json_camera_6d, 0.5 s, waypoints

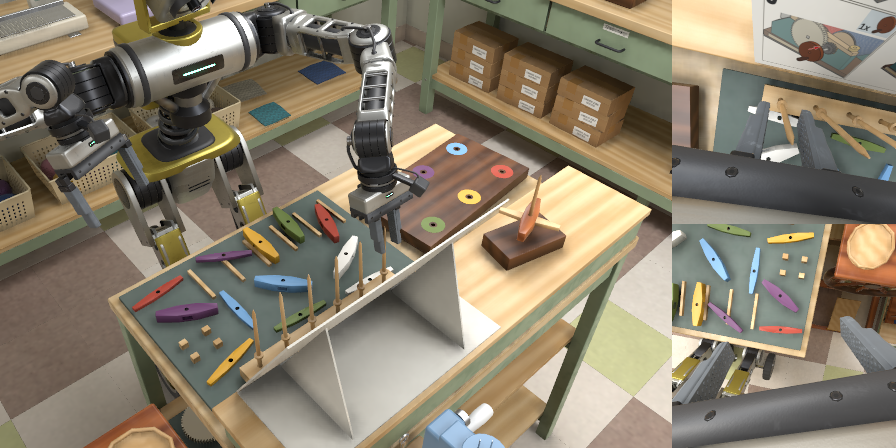R -363 -41 1075, 33 80 49, -45 60 -67, 110. L 95 32 1196, 16 84 51, -76 44 -49, 30. Base. Camera 964, 0 -74 -67
{"right": {"position": [-0.363, -0.041, 1.075], "rotation": [0.830, -0.001, -0.557, -0.447, 0.596, -0.667], "gripper": 0.110}, "left": {"position": [0.095, 0.032, 1.196], "rotation": [0.633, 0.307, -0.710, -0.757, 0.438, -0.485], "gripper": 0.030}, "base": [0.000, 0.000, 0.000]}

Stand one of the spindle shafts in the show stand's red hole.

{"right": {"position": [-0.363, -0.041, 1.075], "rotation": [0.831, -0.001, -0.557, -0.447, 0.596, -0.667], "gripper": 0.110}, "left": {"position": [0.095, 0.026, 1.190], "rotation": [0.633, 0.307, -0.711, -0.757, 0.438, -0.485], "gripper": 0.000}, "base": [0.000, 0.000, 0.000]}
